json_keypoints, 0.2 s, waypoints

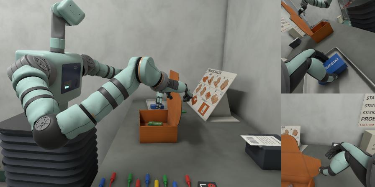R 592 -182 216, 11 73 -68, 99 -12 3, 35, tips 13 15 104, 17 63 105, 3 63 105. L 503 373 26, -20 -4 -98, -19 98 0, 40, tips 13 -13 104, 18 -66 105, 4 -67 105. Base. Camera 537 -852 368, -12 97 -20, 99 12 0
{"right": {"points": [578.8, -269.4, 297.0, 564.3, -178.8, 214.7, 619.4, -185.5, 216.5], "thumb": [12.9, 15.0, 104.2], "index": [17.3, 62.8, 105.2], "middle": [3.5, 63.2, 104.9]}, "left": {"points": [527.5, 378.6, 143.9, 497.5, 403.1, 26.4, 508.9, 343.8, 26.6], "thumb": [12.9, -13.4, 104.4], "index": [17.6, -66.2, 104.9], "middle": [3.5, -66.5, 104.8]}, "base": [0.0, 0.0, 0.000]}

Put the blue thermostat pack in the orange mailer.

{"right": {"points": [578.7, -269.4, 297.0, 564.1, -178.9, 214.7, 619.6, -185.6, 216.5], "thumb": [13.1, 14.8, 104.2], "index": [17.3, 62.7, 105.3]}, "left": {"points": [526.9, 378.2, 164.8, 498.3, 395.5, 47.3, 506.9, 350.5, 47.6], "thumb": [13.8, -24.0, 102.7], "index": [17.5, -59.8, 104.1], "middle": [3.5, -63.0, 104.2]}, "base": [0.1, 0.1, 0.000]}
